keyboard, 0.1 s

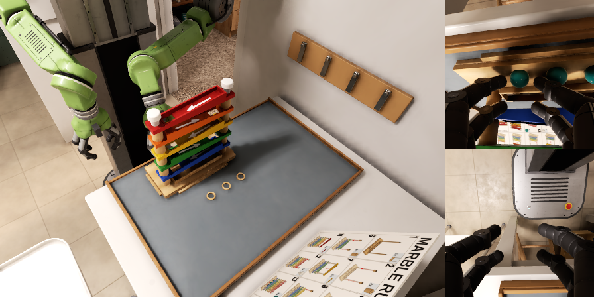R -324 641 533, -5 100 7, 78 0 62, 44, tips 18 -30 147, 18 30 147, -18 30 147, -18 -30 147. L -111 634 505, 31 77 -56, 88 0 48, 32, tips 19 24 146, 18 -24 146, -18 -23 146, -18 23 146. Base. Camera 1446, 4 76 65, 100 -6 0

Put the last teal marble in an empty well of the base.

L> a5 r11 w7 z7 thumb 0 3 0 index 0 -3 0 middle 0 -3 0 ring 0 3 0
